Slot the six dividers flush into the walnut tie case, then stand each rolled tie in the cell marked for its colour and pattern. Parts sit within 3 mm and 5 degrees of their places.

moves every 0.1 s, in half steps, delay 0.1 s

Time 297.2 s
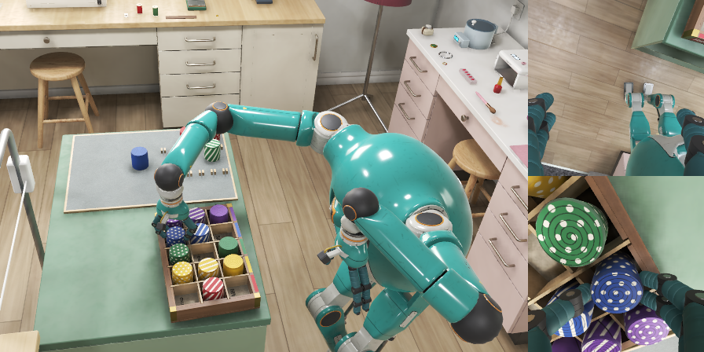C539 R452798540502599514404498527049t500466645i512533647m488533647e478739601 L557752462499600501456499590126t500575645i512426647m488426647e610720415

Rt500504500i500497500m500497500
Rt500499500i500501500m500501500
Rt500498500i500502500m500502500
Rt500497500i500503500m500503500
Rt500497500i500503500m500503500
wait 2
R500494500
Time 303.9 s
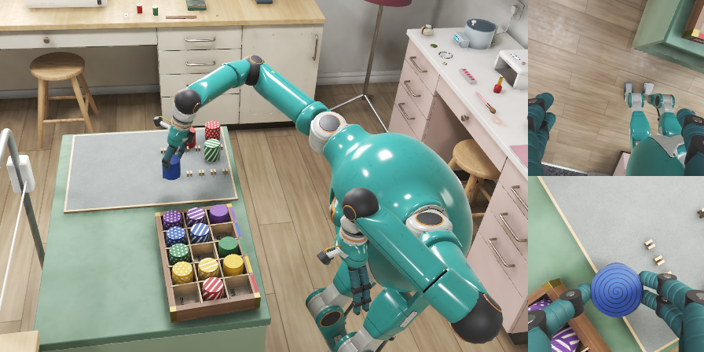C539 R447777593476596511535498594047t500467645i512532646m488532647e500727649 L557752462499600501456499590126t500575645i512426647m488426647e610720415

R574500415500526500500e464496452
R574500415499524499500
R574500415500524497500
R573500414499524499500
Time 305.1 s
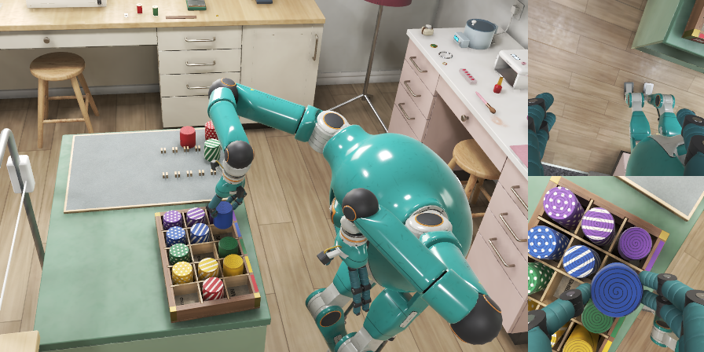C539 R485780549483597520572498569047t500467645i512532646m488532647e482725610 L557752462499600501456499590126t500575645i512426647m488426647e610720415

hold
hold
R501522501
R503546500497500500500
R501554501
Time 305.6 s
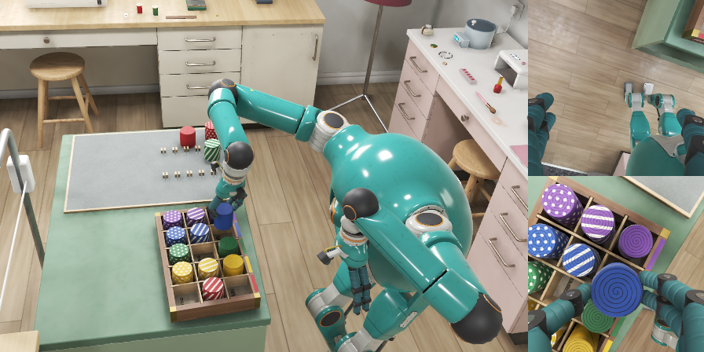C539 R486783549484597520572498569047t500467645i512532646m488532647e481727610 L557752462499600501456499590126t500575645i512426647m488426647e610720415

R500550500
R500546500
R501540499
R500532500
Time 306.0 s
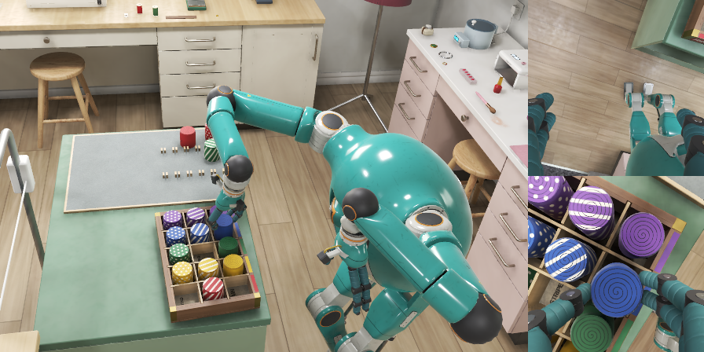C539 R486794549484597519572499570047t500467645i512532646m488532647e480733610 L557752462499600501456499590126t500575645i512426647m488426647e610720415

R500524500
R500514500
hold
hold
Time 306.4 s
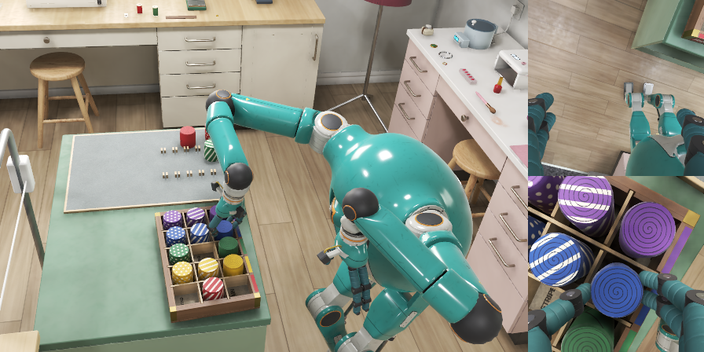C539 R486798549484597519572499570047t500467645i512532646m488532647e480734610 L557752462499600501456499590126t500575645i512426647m488426647e610720415

R500500500
hold
hold
hold
R500500500
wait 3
Rt500511498i500492499m500491499
Rt500503500i500498500m500497500
Rt500499500i500501500m500501500
Rt500498500i500502500m500502500
Rt500497500i500503500m500503500
Ri500503500m500503500
hold
Rt500499500
R500492500t500499500
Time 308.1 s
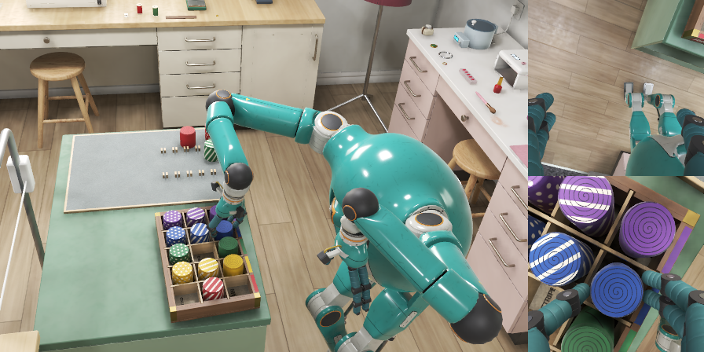C539 R486798549484597519572499570055t500463645i512536647m488536647e480734610 L557752462499600501456499590126t500575645i512426647m488426647e610720415

R499464501
R497440511500504500500
R486442540499514499500
R474458573497522497500
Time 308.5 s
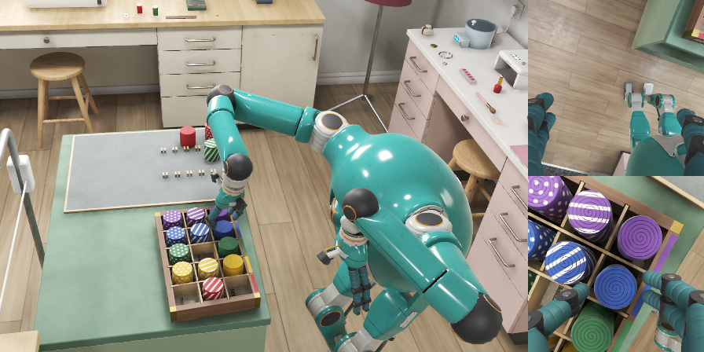C539 R484788552485597519575499566056t500463645i512536647m488536647e482730615 L557752462499600501456499590126t500575645i512426647m488426647e610720415

R468480595496528496500
R465496603496530496500
R463500605494532497500
R465500606494532497500
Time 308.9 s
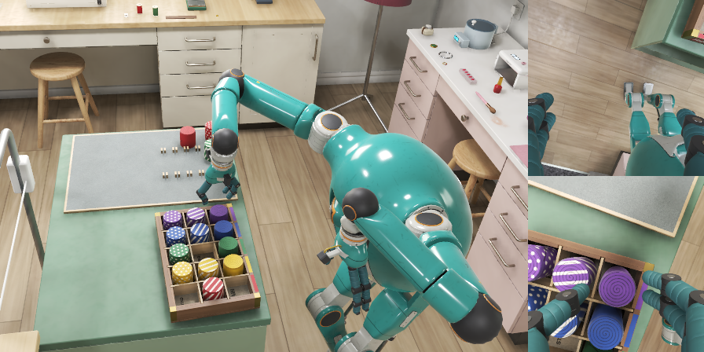C539 R477786574492598518588499548056t500463645i512536647m488536647e491728637 L557752462499600501456499590126t500575645i512426647m488426647e610720415

R465502606494532497500
R463502605496532498500
R463500605496532498500
R465500606494532497500
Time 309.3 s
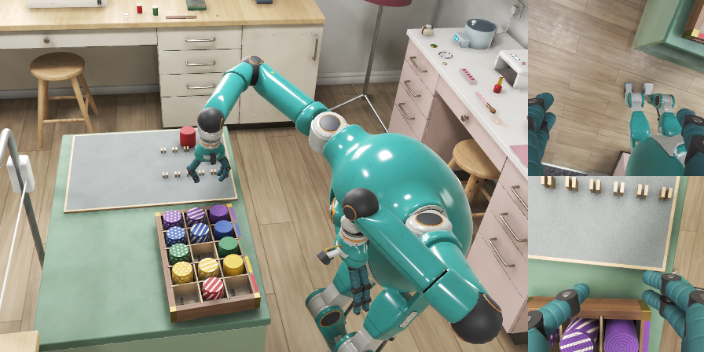C539 R470786597498599515596498526056t500463645i512536647m488536647e505726654 L557752462499600501456499590126t500575645i512426647m488426647e610720415

R465502606494530500500
R465502606494530500500
R465500606494532500500
R465500606494532500500
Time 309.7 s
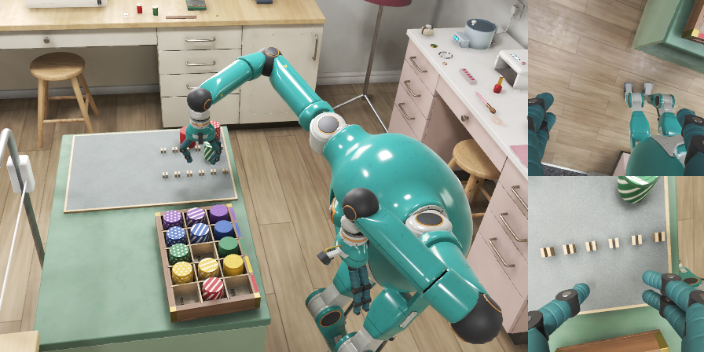C539 R463786620501599510600498503056t500463645i512536647m488536647e517722663 L557752462499600501456499590126t500575645i512426647m488426647e610720415

R465502606494532500500e532500520
R463502605496532501500e524502514
R463502605494532503500
R466502605496530501500
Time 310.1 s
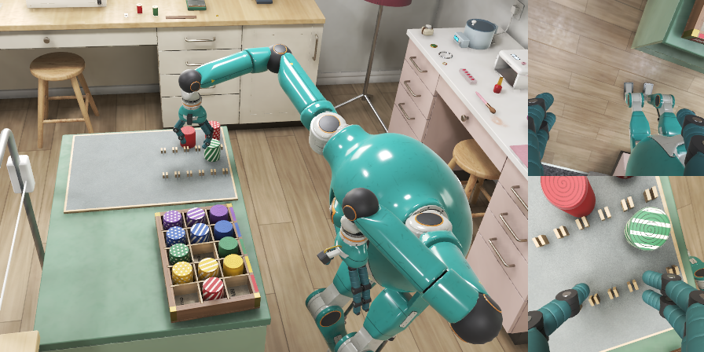C539 R455787642503600505598498479056t500463645i512536647m488536647e523722666 L557752462499600501456499590126t500575645i512426647m488426647e610720415

R466500605494530503500
R468502598494530503500
R471502587497526503500
R479502566497520503500
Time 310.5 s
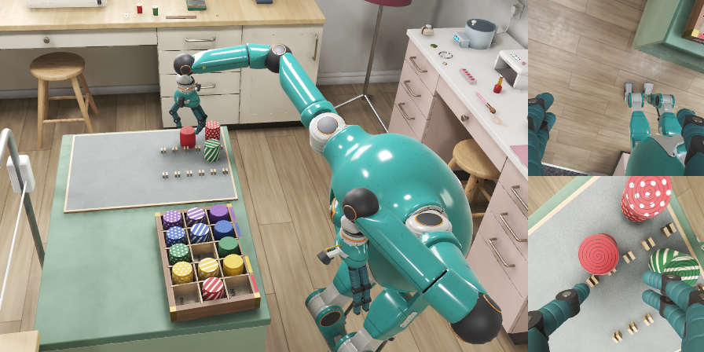C539 R449787663502600500591498459056t500463645i512536647m488536647e521722665 L557752462499600501456499590126t500575645i512426647m488426647e610720415

R489500535
R495500510
hold
R500500500
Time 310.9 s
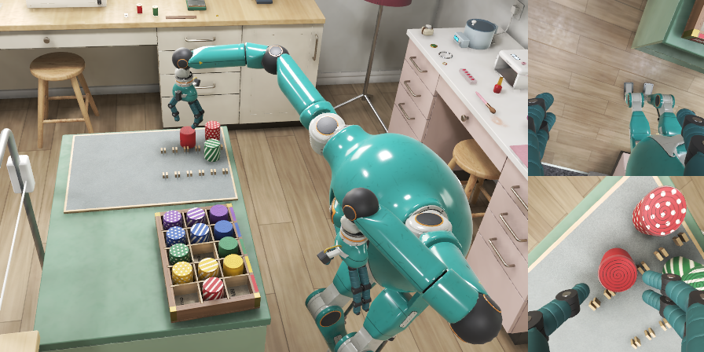C539 R447787668501600499589498455056t500463645i512536647m488536647e520723665 L557752462499600501456499590126t500575645i512426647m488426647e610720415

R501504501t500495500i500505500m500505500
R504524502500502500500
R506542500
R504550499
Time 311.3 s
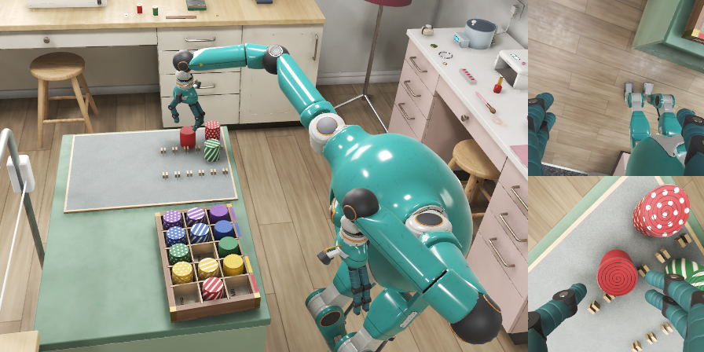C539 R448791668501600499589498454064t500459645i512540647m488540647e520723665 L557752462499600501456499590126t500575645i512426647m488426647e610720415

R501544499
R500526500
hold
hold
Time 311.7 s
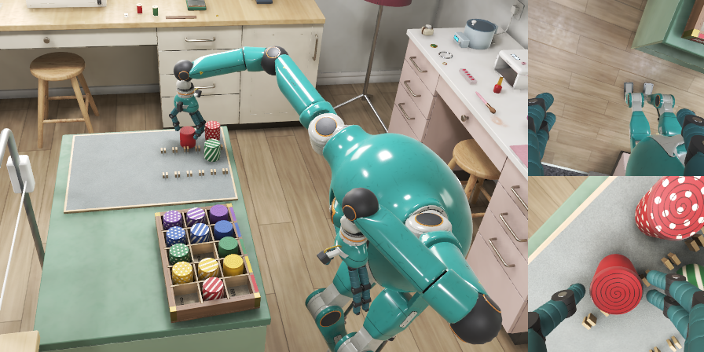C539 R448797668501600499589498454065t500458645i512541647m488541647e520724664 L557752462499600501456499590126t500575645i512426647m488426647e610720415

Rt500501500i500499500m500499500
Rt500505500i500495500m500495500
hold
Rt500505500i500495500m500495500
Rt500505500i500495500m500495500
Rt500505500i500495500m500495500
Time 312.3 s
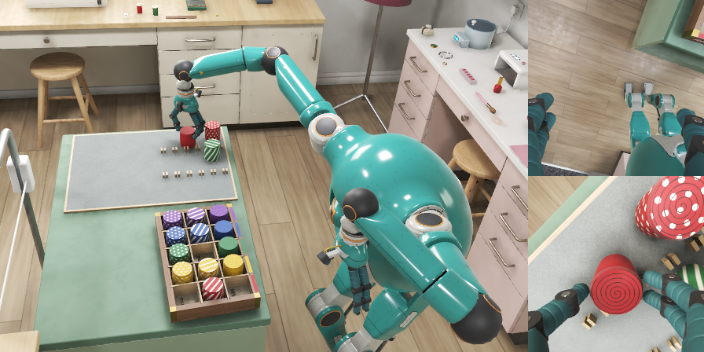C539 R448797668501600499589498454055t500463645i512536647m488536647e520724665 L557752462499600501456499590126t500575645i512426647m488426647e610720415

Rt500505500i500495500m500495500
Rt500501500i500495500m500495500
Rt500503499i500497499m500497499
Rt500510498i500494499m500493499
Rt500516496i500490498m500490498
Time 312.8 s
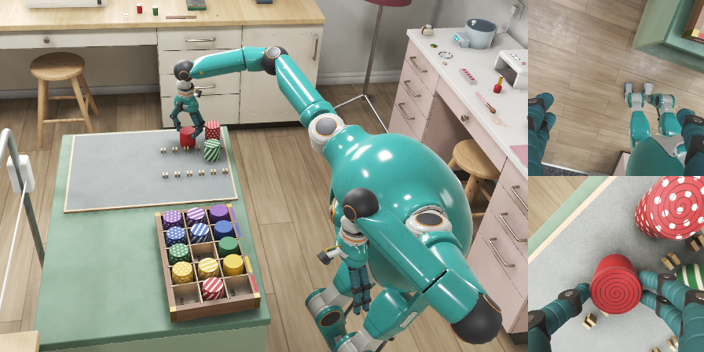C539 R448797668501600499589498454049t500466645i512532647m488532647e520724665 L557752462499600501456499590126t500575645i512426647m488426647e610720415

R500482500t500517496i500489498m500489498
R500456500t500517496i500488497m500488497
R500430500i500487497m500487497
R501418499t500516496
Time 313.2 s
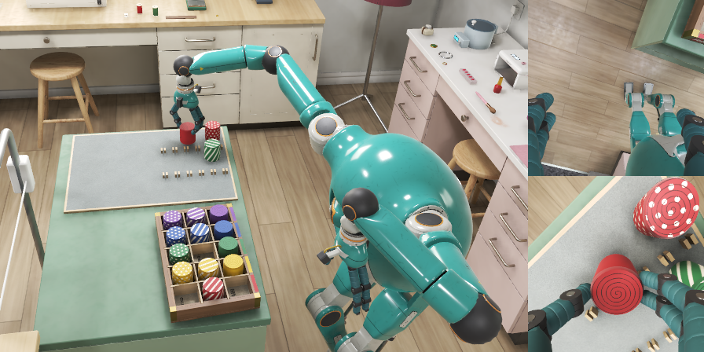C539 R448789668501600499589498454047t500468645i512532646m488532647e521723665 L557752462499600501456499590126t500575645i512426647m488426647e610720415

R507426478
R516446444e515498508
R525468417501500499500
R531488404
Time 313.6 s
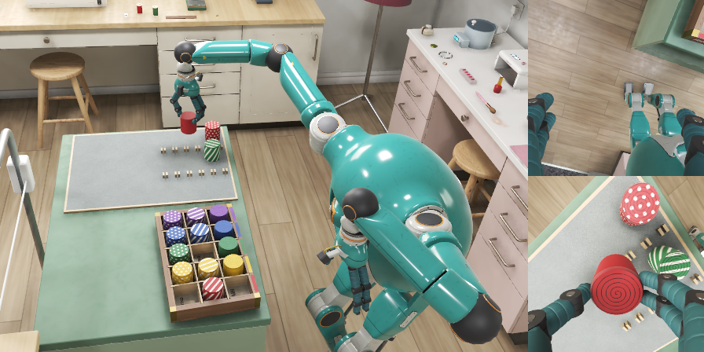C539 R451777658501600499589499454047t500468645i512532646m488532647e524721666 L557752462499600501456499590126t500575645i512426647m488426647e610720415

R532500399
R531500398499502499500
R531500398
R532500397
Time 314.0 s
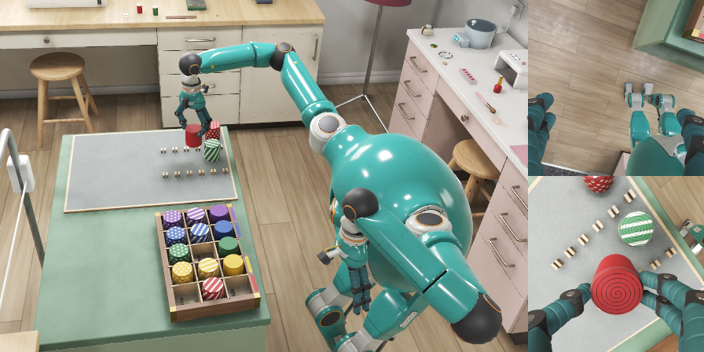C539 R457777636502600500588498453047t500468645i512532646m488532647e524721666 L557752462499600501456499590126t500575645i512426647m488426647e610720415

R532500397
R531500395499502501500
R530500396
R531500398
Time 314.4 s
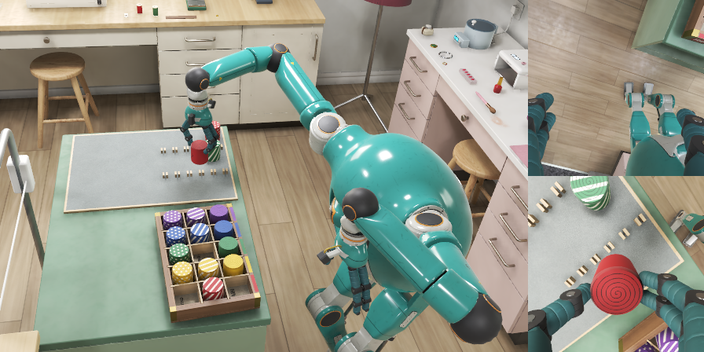C539 R464777613501600500588499452047t500468645i512532646m488532647e519721663 L557752462499600501456499590126t500575645i512426647m488426647e610720415

R531500398499500499500
R531500398499502499500
R531500398e444508457
R531500398e443504450
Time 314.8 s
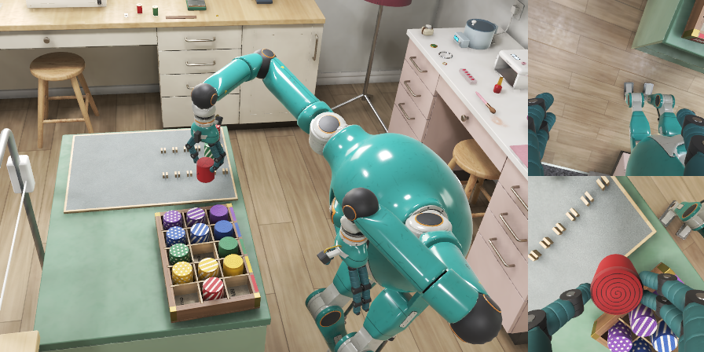C539 R471777591501600500587499452047t500468645i512532646m488532647e507724655 L557752462499600500456499590126t500575645i512426647m488426647e610720415

R531498398e440506441
R532500397499502499500e439506431
R532500397e442504425
R532500399e447504419
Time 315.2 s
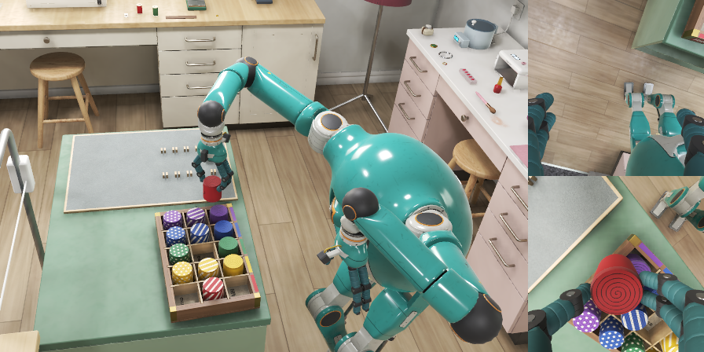C539 R477777569501600499587499451047t500468645i512532646m488532647e494725641 L557752462499600500456499590126t500575645i512426647m488426647e610720415

R532500399e451502412
R531500398
R531500398499502499500
R531500398
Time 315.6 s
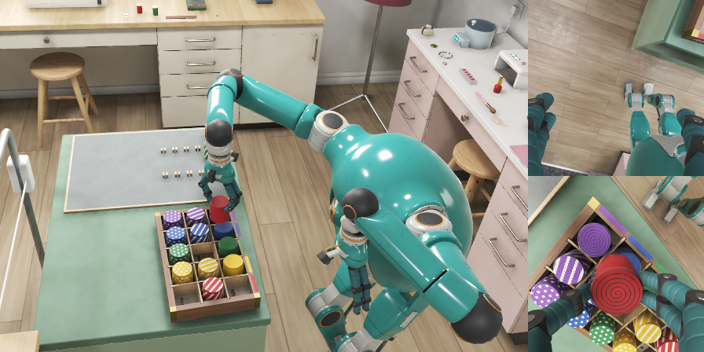C539 R484777547502600500587498450047t500468645i512532646m488532647e484726621 L557752462499600500456499590126t500575645i512426647m488426647e610720415

R531500398
R531500398
R532500399499502501500
R532500397
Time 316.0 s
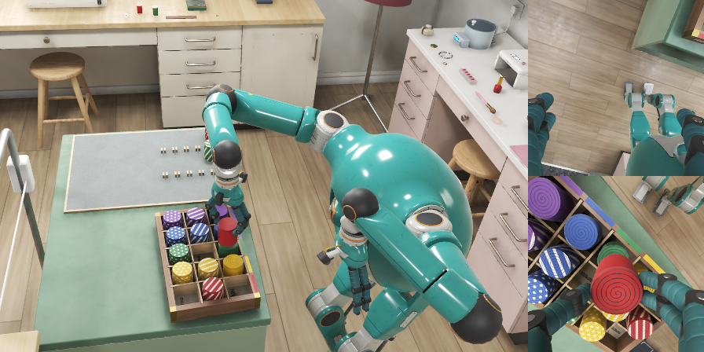C539 R490777524502600500586498450047t500468645i512532646m488532647e480726598 L557752462499600500456499590126t500575645i512426647m488426647e610720415

R531500398
R529500402e515492402
R526508419
R519520441
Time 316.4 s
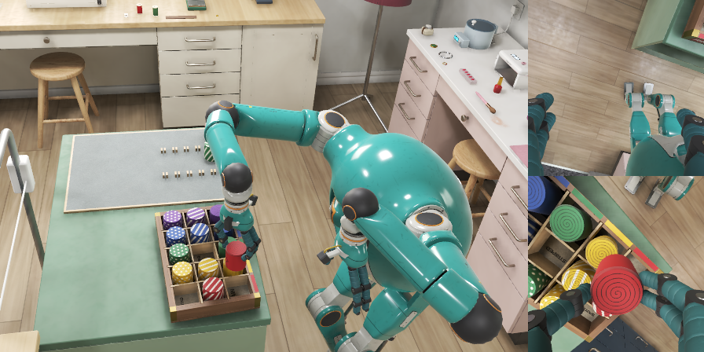C539 R496777504501600499586499449047t500468645i512532646m488532647e483725577 L557752462499600500456499590126t500575645i512426647m488426647e610720415

R511522468499502499500
R503512489
R500502497
hold
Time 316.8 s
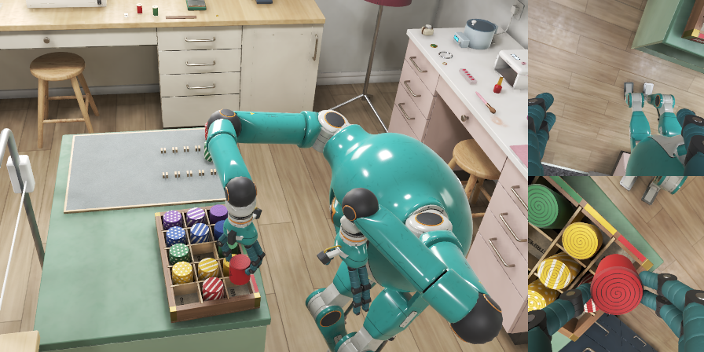C539 R498780499502600499586498448047t500468645i512532646m488532647e484727573 L557752462499600501456499590126t500575645i512426647m488426647e610720415

hold
R500514500
R499536499499500501500
R499550499
R499550499
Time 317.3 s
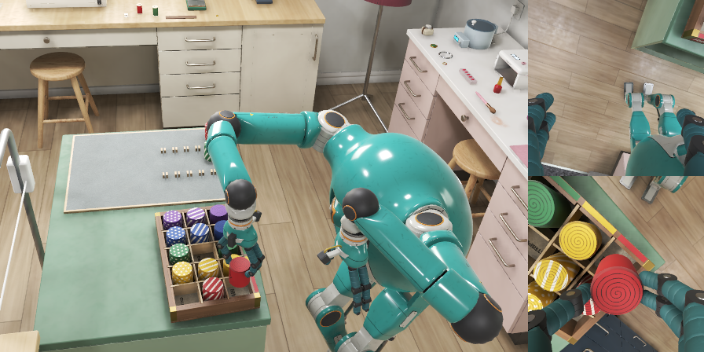C539 R498785499501600498586498448047t500468645i512532646m488532647e483730573 L557752462499600501456499590126t500575645i512426647m488426647e610720415

R500546500
R500542500
R500536500
R500528500
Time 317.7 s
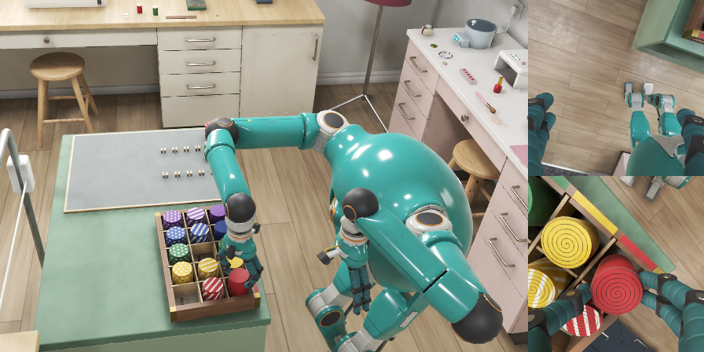C539 R497795499501600499586498449047t500468645i512532646m488532647e483735573 L557752462499600501456499590126t500575645i512426647m488426647e610720415

R500516500
R500506500
hold
hold
Rt500511498i500491499m500491499
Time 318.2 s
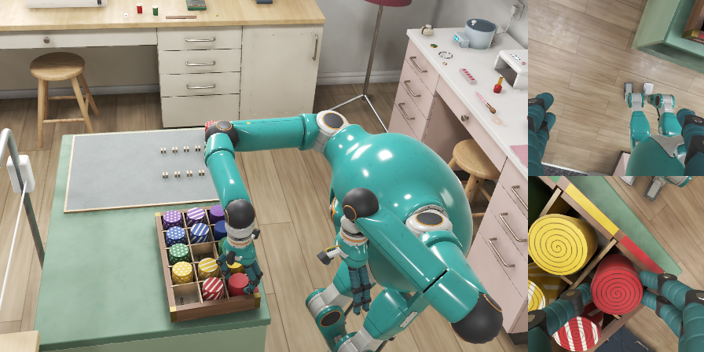C539 R498798499501600498586498449051t500465645i512533647m488533647e482736573 L557752462499600501456499590126t500575645i512426647m488426647e610720415

Rt500503500i500497500m500497500
Rt500499500i500501500m500501500
Rt500498500i500502500m500502500
Rt500497500i500503500m500503500
Ri500503500m500503500
hold
Rt500499500
R500492500t500499500
R500466500
R500440508
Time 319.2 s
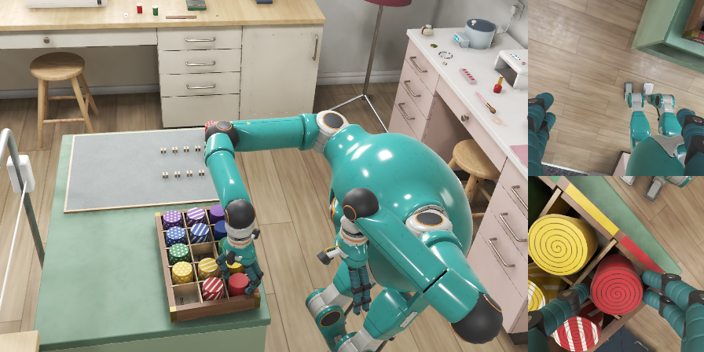C539 R498797499501600498586498449055t500463645i512536647m488536647e483735573 L557752462499600501456499590126t500575645i512426647m488426647e610720415

R494440538
R486454570501498501500
R479478593
R479494601
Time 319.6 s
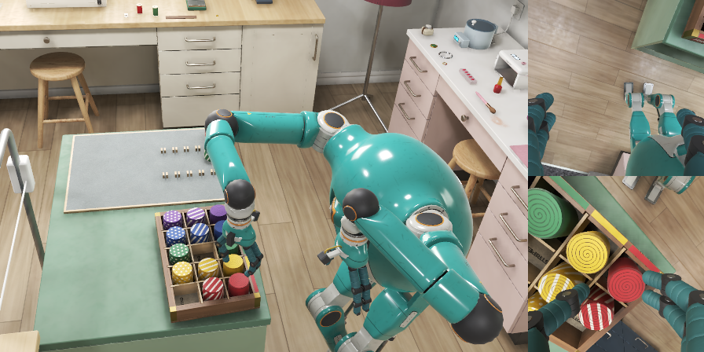C539 R496785509500600498586499449056t500463645i512536647m488536647e480730586 L557752462499600501456499590126t500575645i512426647m488426647e610720415

R480502605501498499500
R480502605e501492608
R479502604
R479500604
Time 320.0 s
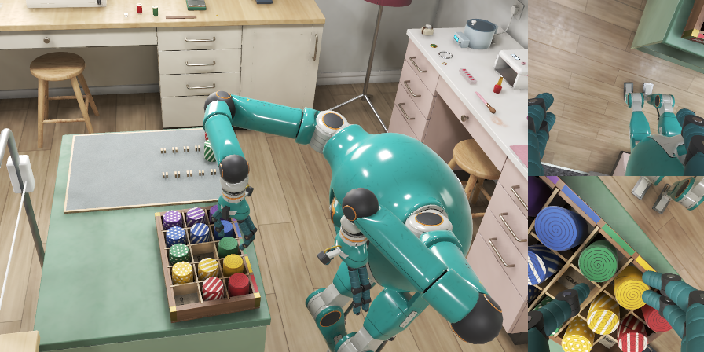C539 R491786532501600499587499450056t500463645i512536647m488536647e481729609 L557753462499600501456499590126t500575645i512426647m488426647e610720415

R479500604501498499500
R479502604
R480502605
R482500604
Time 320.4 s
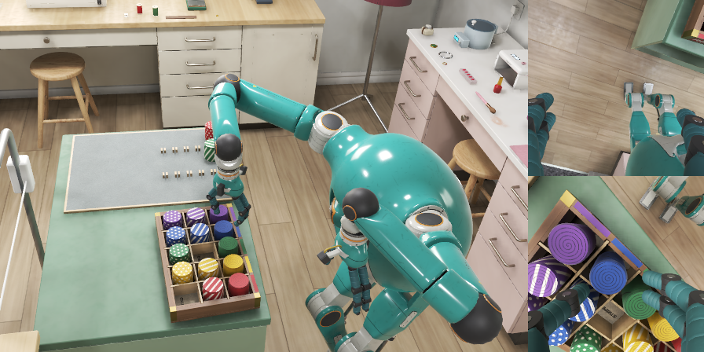C539 R487786555501600499587498451056t500463645i512536647m488536647e488728633 L557752462499600501456499590126t500575645i512426647m488426647e610720415

R479500604500498500500
R479502604
R479502604
R480500605503498500500
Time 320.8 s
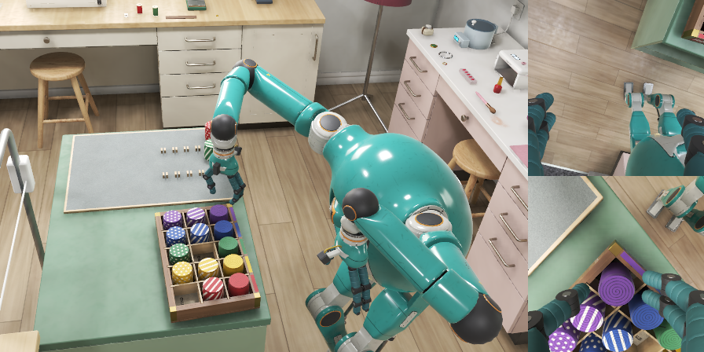C539 R483786577501600498587498452056t500463645i512536647m488536647e503726652 L557752462499600501456499590126t500575645i512426647m488426647e610720415

R480500605
R479502604
R479502604
R479500604500498500500e569490537
